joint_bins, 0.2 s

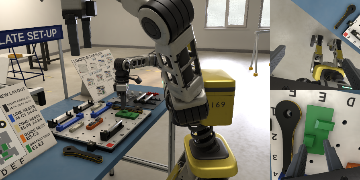R joints 74 80 -71 136 -89 94 58, 297 -284 944, 0 0 -100, 3 100 0, 32. L joints -14 147 52 80 -34 114 -143, 334 226 1313, 0 0 -100, 0 -100 0, 110. Torso joints 389. Base. Camera 150 864 1403, 7 -95 -31, -100 -6 -4

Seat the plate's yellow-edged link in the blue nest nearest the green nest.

120 156 126 124 124 115 142 74 128 128 128 128 128 128 128 255 128 128 128 128
